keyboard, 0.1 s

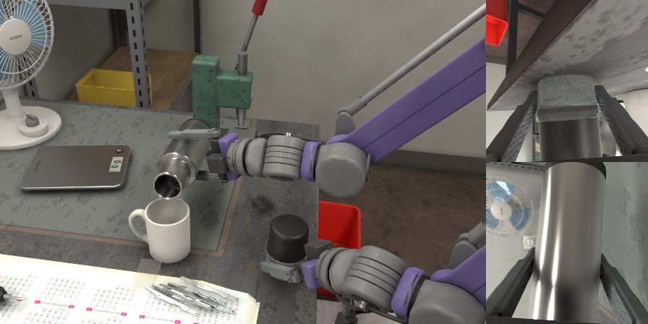R -110 529 808, -82 30 48, 24 95 -18, 74. L 97 627 623, -41 57 71, -87 0 -50, 74. Camera 1398, 2 56 83, 100 -3 0

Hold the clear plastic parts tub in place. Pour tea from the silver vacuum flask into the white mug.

R> s1 i1 x10 L> x5
